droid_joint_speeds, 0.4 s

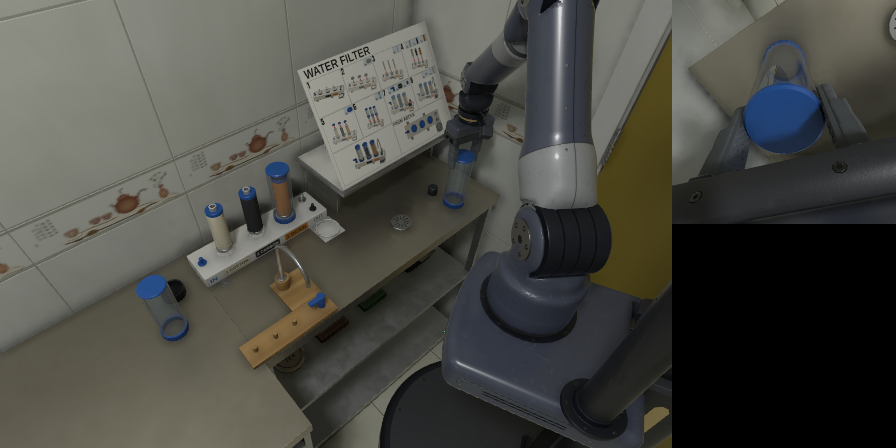R joints 60 43 90 0 46 -23, 286 -394 935, 0 0 -100, 61 80 0, 57. Torso joints 571. Base. Camera 141 544 1614, 35 -62 -71, -89 -46 -3

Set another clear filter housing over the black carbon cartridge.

[-0.23, -0.39, 0.23, 0.00, 0.17, -0.32, 0.60, 0.000, 0.000, 0.000, 0.000]
